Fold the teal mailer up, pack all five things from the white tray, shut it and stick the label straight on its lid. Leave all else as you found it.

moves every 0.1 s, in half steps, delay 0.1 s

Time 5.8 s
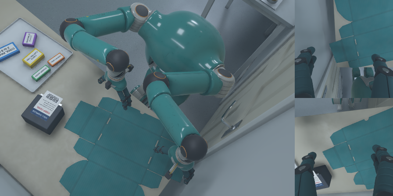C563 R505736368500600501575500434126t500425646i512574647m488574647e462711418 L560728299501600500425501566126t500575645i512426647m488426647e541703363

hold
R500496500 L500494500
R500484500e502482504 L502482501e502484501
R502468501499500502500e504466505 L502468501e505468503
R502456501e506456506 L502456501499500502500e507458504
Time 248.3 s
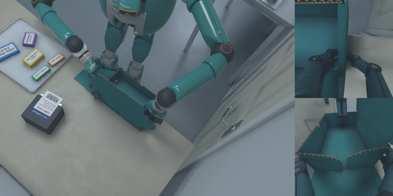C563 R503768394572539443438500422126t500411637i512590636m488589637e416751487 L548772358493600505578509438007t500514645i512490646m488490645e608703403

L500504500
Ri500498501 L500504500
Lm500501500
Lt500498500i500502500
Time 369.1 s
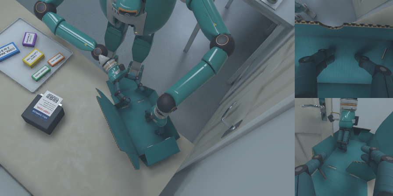C563 R528757379568524431431488428080t500451645i512547647m488549647e427735461 L552774350499600499543499410045t500533646i512472646m488470646e602688401

Lt500494500m500501500
L505518508
R501502498 L504510505t500494499
R501500498502500497500 L502490504t500494499
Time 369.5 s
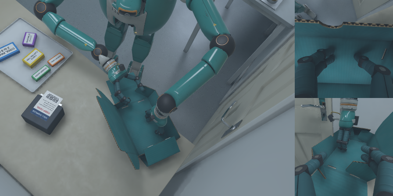C563 R528757379568524431432488428080t500451645i512547647m488549647e427735461 L553774350499600500543500410044t500531646i512469647m488471647e601688401

L502462504
R500498500502500497500 L502434501t500500499i500501500
R500498500503500495500 L501428505t500503500i500505499
Ri500501500 L504436505502494501500i500506499e510464511
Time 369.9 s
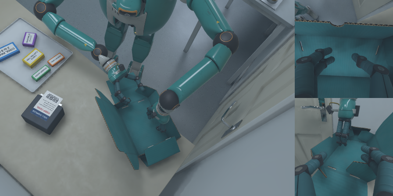C563 R528756378569523431431491428080t500451645i512547647m488549647e426735461 L553762351499600501543501410042t500528645i512467648m488471647e604683402

R502502501502498497500 L508448502502484504500
R502500501502500497500 L513464501503470507500
R500502500502500497500 L518488504505456508500
R500500500502500497500 L521500504505448510500
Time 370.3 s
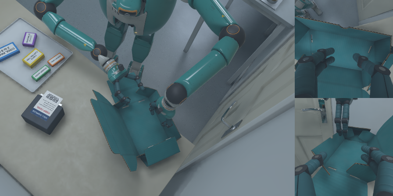C563 R528756379570522432431493428080t500451645i512548647m488549647e426735461 L556753352495600501562504422042t500530645i512471647m488471647e608678405

R500500500502500497500 L522504502505446510500
R500500500 L522504502505446510500
L521502504505446510500e530492516
L521504504505446510500e529490518
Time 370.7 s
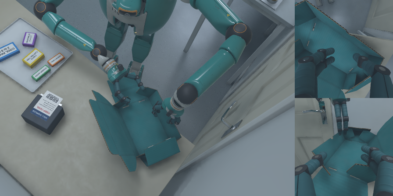C563 R528755378570522432431495428080t500451645i512548647m488549647e426735461 L560753353486599501588513454042t500530645i512471647m488471647e615678408

L521504504504446512500
L521500504503446511500
L521504504505446510500
Rm500498500 L521502504505446510500
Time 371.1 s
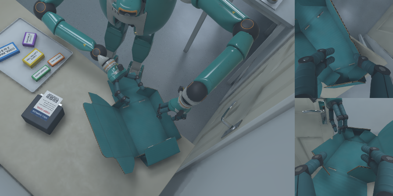C563 R528755378570522432431494428080t500451645i512548647m488549647e426735461 L565753353478598496597521494042t500530645i512471647m488471647e622677412

L521502504505446510500
L521502504505446510500
L521504504505446510500e524490522
L517502503502458508500e517488518
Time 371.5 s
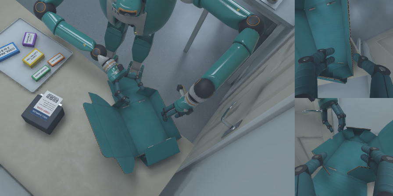C563 R528755378570522432431494428080t500451645i512548647m488548646e426735461 L569754354474596489590528534042t500530645i512471647m488471647e628676417

hold
hold
Rm500499500 L500504500502500501500
hold
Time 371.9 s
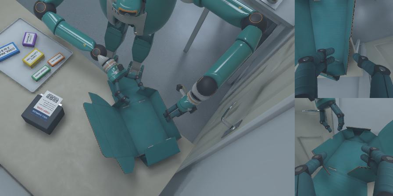C563 R528755378570522432431494428080t500451645i512548647m488548647e426735461 L570754354473595487586530542042t500530645i512471647m488471647e629675418

hold
L509516501494502513500
L518532502487504525500
L510542499490502520500
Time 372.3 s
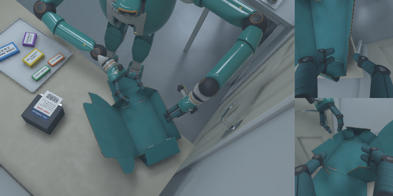C563 R528755378570522432431494428080t500451645i512548647m488548646e426735461 L571757354464592483583540539042t500530645i512471647m488471647e633677421

Rm500500501 L493542493
L480542490
L480540490
Rm500499500 L489526495
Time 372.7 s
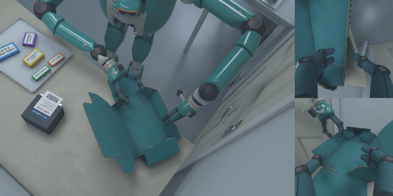C563 R528755378570522432431494428080t500451645i512548647m488548647e426735461 L569766353461590482582543538042t500530645i512471647m488471647e631681418

hold
Rm500499499
hold
Lt500496500i500505499m500504500
